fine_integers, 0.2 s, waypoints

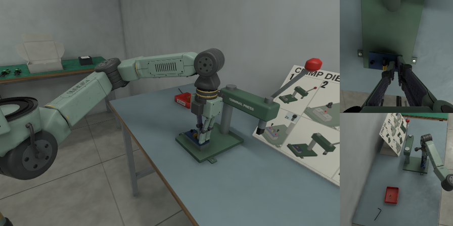R 654 -228 67, 0 0 -100, -19 -98 0, 7. Base. Camera 211 -467 416, 67 58 -47, 65 -76 -1
65447,-22807,6661,-31244,2963,-37,683,0,0,0

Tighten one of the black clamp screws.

65378,-23072,6553,-31006,5433,-11,1712,5,-2,0
